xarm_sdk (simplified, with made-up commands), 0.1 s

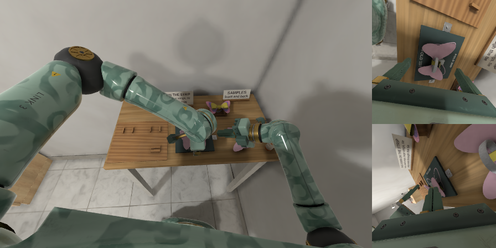R 472 -94 73, 27 78 -57, -20 -53 -82, 0. L 442 11 58, 36 5 -93, 92 17 36, 110. Base. Head 7 53. Camera 140 9 559, 60 7 -80, 12 -99 0
right.set_servo_cartesian([472.1, -93.6, 72.6, -124.7, 0.4, -19.7])
right.set_gripper_position(2)
left.set_servo_cartesian([441.9, 10.8, 58.3, 159.0, 0.9, 100.0])
left.set_gripper_position(850)
base.move(0.0, 0.0, 0.0)
head.move(7.1, 53.1)

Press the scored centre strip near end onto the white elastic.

right.set_servo_cartesian([472.1, -93.7, 72.6, -124.7, 0.4, -19.8])
right.set_gripper_position(40)
left.set_servo_cartesian([443.0, 10.5, 57.7, 155.3, 1.3, 100.0])
head.move(6.9, 53.1)
